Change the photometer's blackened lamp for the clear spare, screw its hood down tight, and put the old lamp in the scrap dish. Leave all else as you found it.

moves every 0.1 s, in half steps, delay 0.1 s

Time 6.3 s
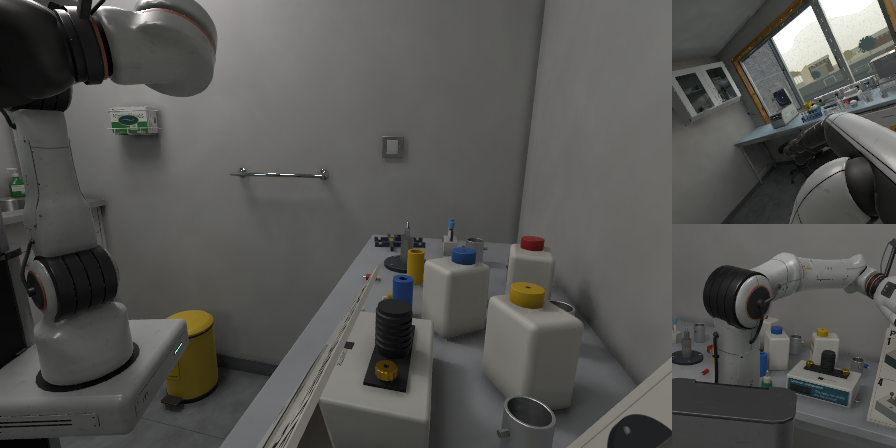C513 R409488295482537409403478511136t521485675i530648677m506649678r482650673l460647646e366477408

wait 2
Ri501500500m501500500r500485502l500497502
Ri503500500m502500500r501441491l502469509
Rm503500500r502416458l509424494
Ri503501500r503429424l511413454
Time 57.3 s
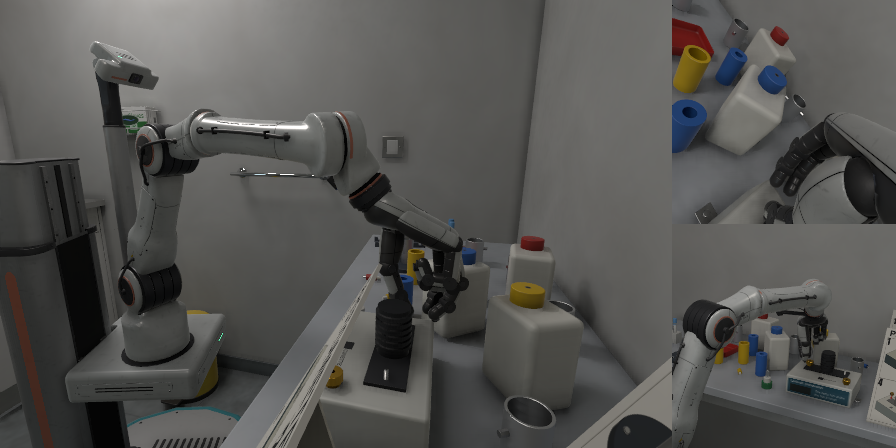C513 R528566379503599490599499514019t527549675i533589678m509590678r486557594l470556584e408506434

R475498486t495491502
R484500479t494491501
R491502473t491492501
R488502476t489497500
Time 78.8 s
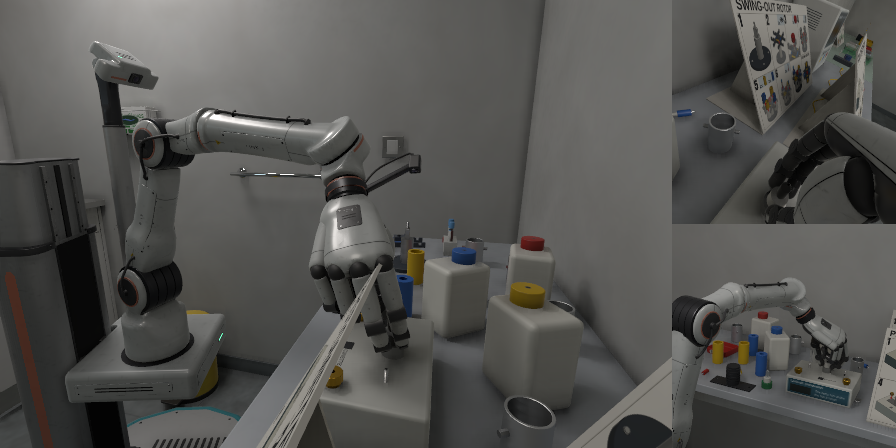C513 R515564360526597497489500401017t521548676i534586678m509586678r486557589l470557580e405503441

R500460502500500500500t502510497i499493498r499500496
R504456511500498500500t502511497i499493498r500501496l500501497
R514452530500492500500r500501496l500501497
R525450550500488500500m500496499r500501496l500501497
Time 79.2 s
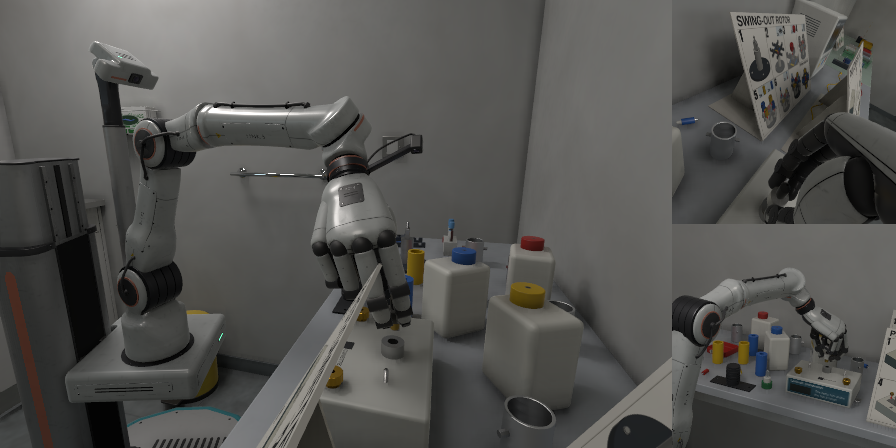C513 R517555363526597498492500400015t522548676i534586678m508584677r486558584l470558576e405503442

R534448567500486500500
R541450578500482500500r499501497l500501497
R541456582502480500500
R544468584502480500500
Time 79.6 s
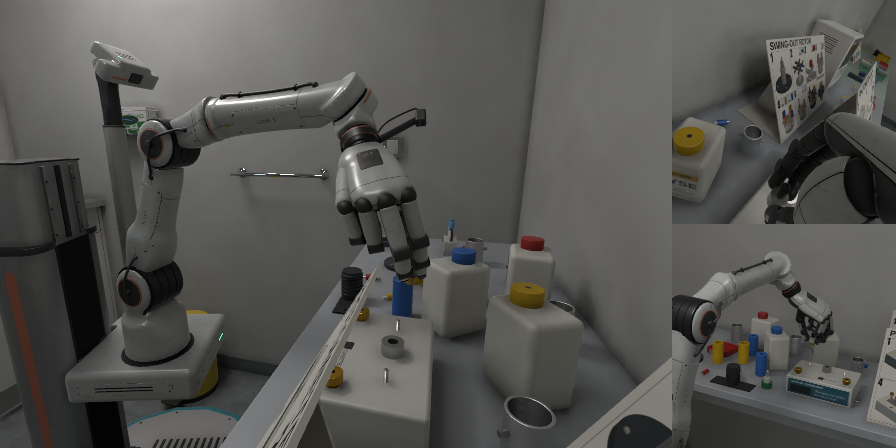C513 R526544379526597501504500400015t522548676i534586678m508584678r486558580l469559573e407503444

R544478587502480500500r500502499
R545488591502478500500
R547494591502478498500
R547498589502478498500
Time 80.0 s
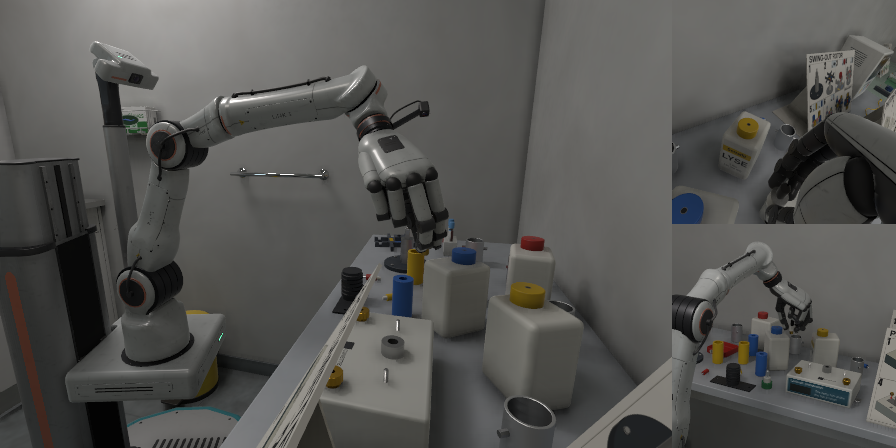C513 R535541397525597504518500402015t522548676i534586678m508584678r486560580l469559572e409504446

R547498593502478500500
R547498591502478498500
R547498591502478498500
R547498591502478498500
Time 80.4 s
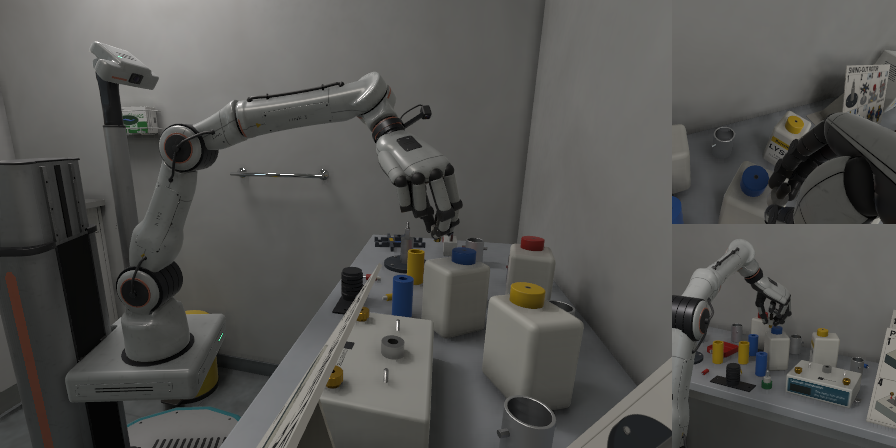C513 R547541420524597509536500407015t522548676i534586678m508584678r486560579l469559572e416506451

R547498591502478498500
R547502589502478498500
R544510586502478500500
R541524580502480500500
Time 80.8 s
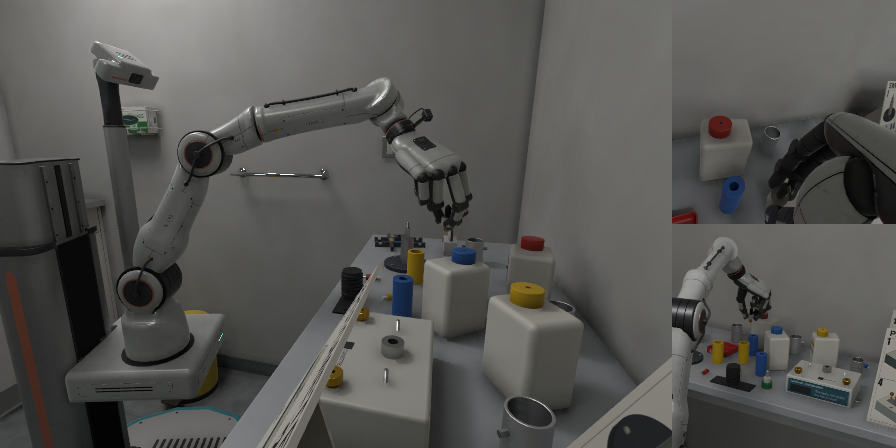C513 R558543440521597512551500414015t522548676i534586678m508584678r486560579l469559572e424510455

R540536576502482498500
R538550572502484498500
R534562567504484497500
R534570563504484497500
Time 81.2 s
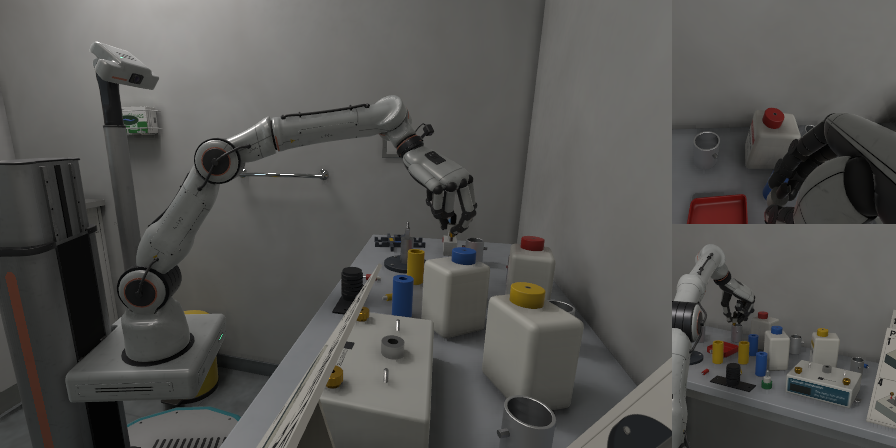C513 R566554457519597515561500421015t522548676i534586678m508584678r486560579l469559572e429514459

R531574561502486498500
R525568548502490498500
R513554526502494498500i498492498m500497499r499501500
R503532508
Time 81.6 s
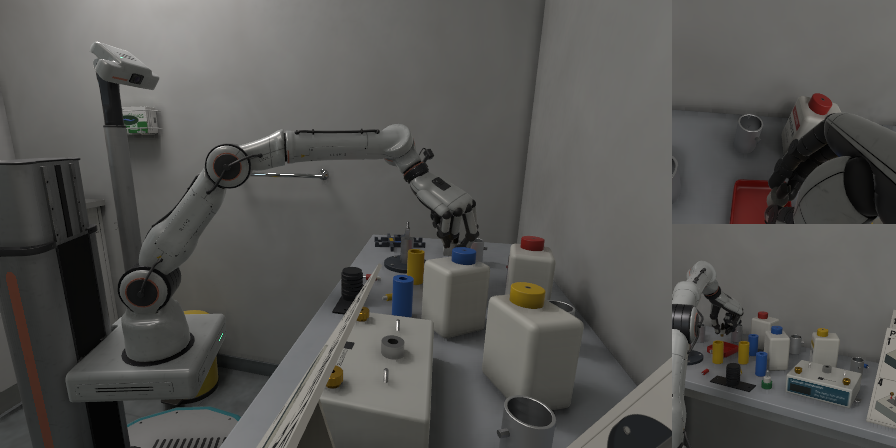C513 R572567468518597517568501426015t522548676i534586678m508584678r486560580l469559572e432516461

R500512498
R497500496
hold
hold
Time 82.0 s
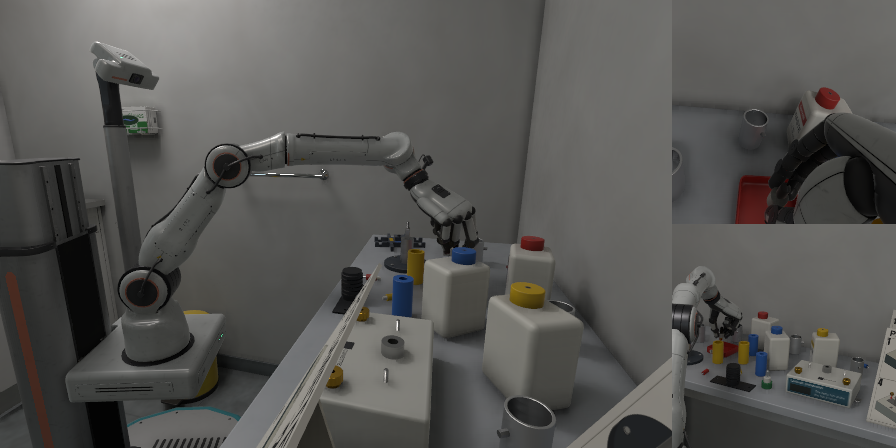C513 R572570468519597518568500427016t522548676i533586678m508584678r485561580l469559572e432516461

hold
hold
R499498496
hold
R497498496
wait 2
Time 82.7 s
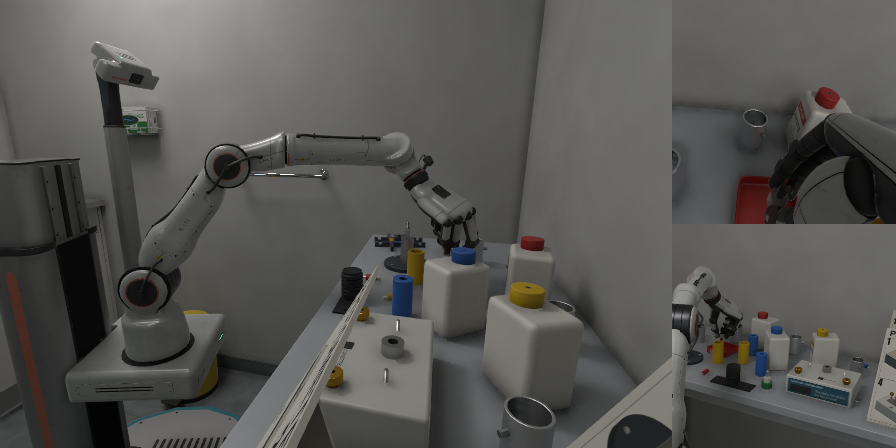C513 R572570468519597518568500427016t522548676i533586678m508584678r485561580l469559572e432516461

R502510500500498500500
R506522501
R509536503
R509538503500500498500
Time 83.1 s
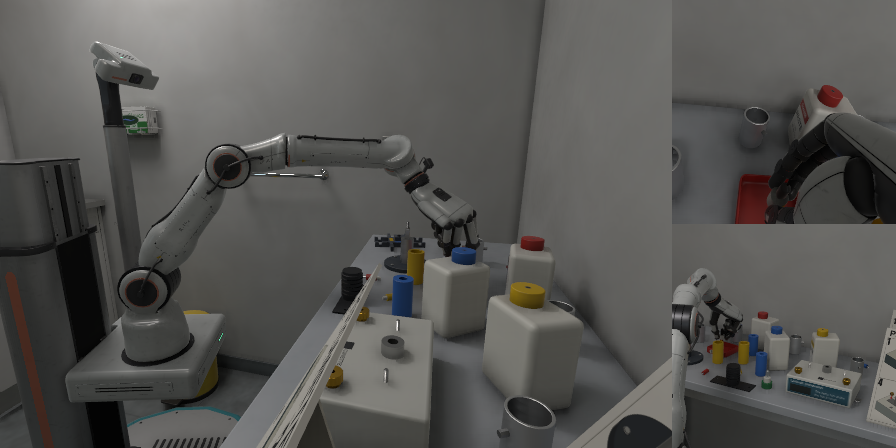C513 R573574468518597518569500427016t522548676i533586678m508584678r485561580l469559572e433517461

R504536501
R500530500
R498520498
R498512498
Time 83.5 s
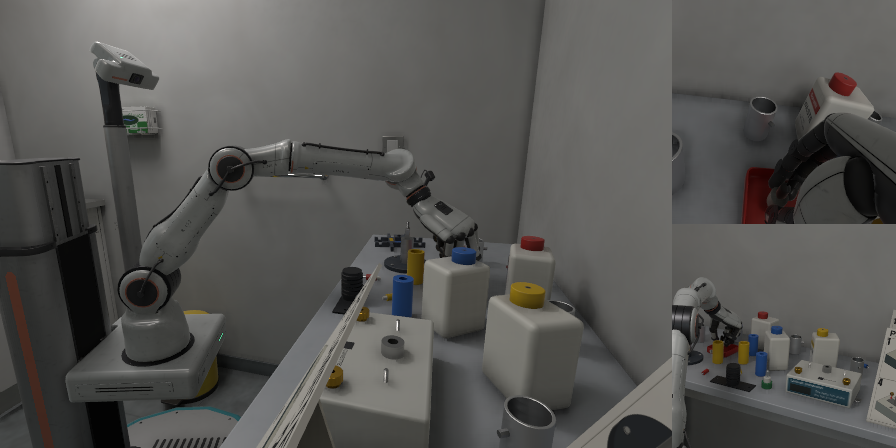C513 R575582468519597518569500427016t522548676i533586678m508584678r485561580l469559572e434517462

hold
hold
hold
R498502498t501506499i499496499m500499500
